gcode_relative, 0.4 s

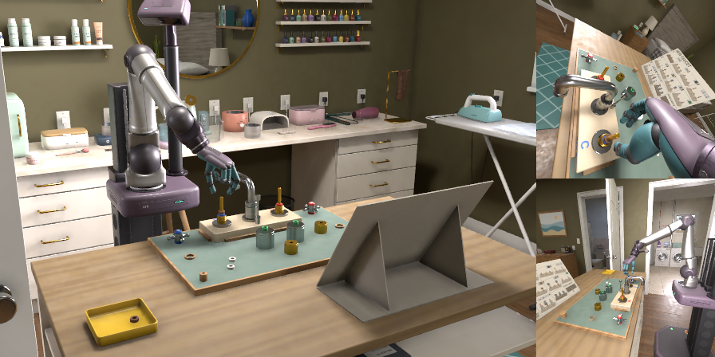R 490 108 160, 0 0 -100, 57 82 0, 34, tips 15 22 125, 24 71 125, 6 71 125, -10 40 66, -21 39 59. Base. Camera 2002 -533 674, -85 45 -28, 47 89 1

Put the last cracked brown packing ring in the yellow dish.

G91 G1 X0.5 Y-0.2 Z-45.3 A0.0 B0.1 C-0.2 S24.8
M100 (thumb) 0.0 6.1 0.7
M100 (index) -0.2 -4.1 -0.8
M100 (middle) 0.0 -5.2 -0.1
